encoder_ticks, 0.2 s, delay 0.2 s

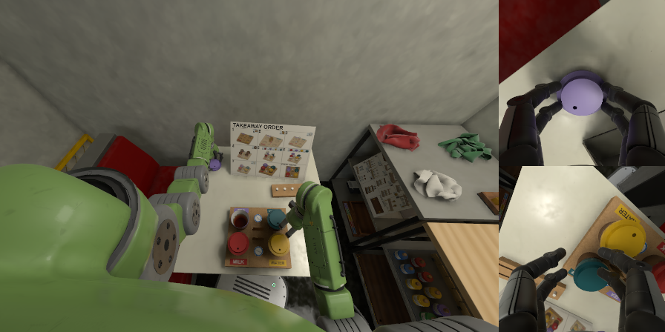R joints -25 -46 72 86 121 148 1, 334 -77 143, -1 1 -100, -81 59 1, 47, tips 19 -31 146, 18 32 147, -18 32 147, -18 -32 147. L joints 23 35 11 39 148 103 -72, 579 414 22, 0 0 -100, 96 -28 0, 59, tips 18 36 147, 18 -38 147, -18 -40 147, -18 40 147. Torso joints 728. Base. Camera 99 25 814, 55 19 -82, 33 -95 0
1766,1526,2867,3030,3422,3728,2061,47,19,-31,146,18,32,147,-18,32,147,-18,-32,147,2315,2445,2178,2489,3732,3215,1233,59,18,36,147,18,-38,147,-18,-40,147,-18,40,147,728,0,0,2048

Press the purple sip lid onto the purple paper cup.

1887,1849,2671,2876,3463,3667,2339,25,19,-21,146,18,21,146,-18,21,146,-18,-21,146,2314,2448,2173,2485,3735,3209,1235,44,18,24,145,18,-18,143,-18,-17,143,-18,18,143,728,0,0,2048
